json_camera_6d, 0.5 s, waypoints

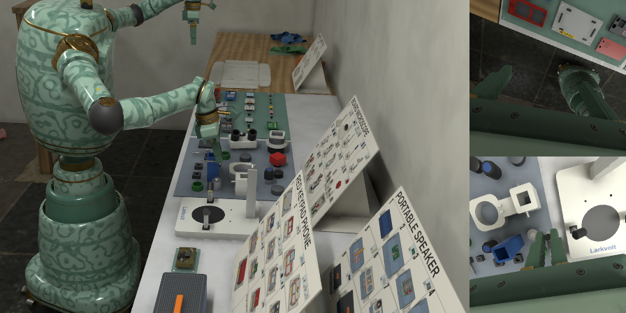R -46 2 1541, 23 87 43, -4 45 -89, 11. L -176 -501 2198, -3 90 44, 10 44 -89, 110. Base. Camera 826, 3 -90 -44
{"right": {"position": [-0.046, 0.002, 1.541], "rotation": [0.973, -0.187, -0.135, -0.038, 0.449, -0.893], "gripper": 0.011}, "left": {"position": [-0.176, -0.501, 2.198], "rotation": [0.995, -0.015, 0.100, 0.096, 0.444, -0.891], "gripper": 0.110}, "base": [0.000, 0.000, 0.000]}

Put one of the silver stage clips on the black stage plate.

{"right": {"position": [-0.022, 0.108, 1.456], "rotation": [0.976, -0.177, -0.126, -0.037, 0.437, -0.899], "gripper": 0.000}, "left": {"position": [-0.176, -0.501, 2.198], "rotation": [0.995, -0.015, 0.100, 0.096, 0.445, -0.890], "gripper": 0.110}, "base": [0.000, 0.000, 0.000]}
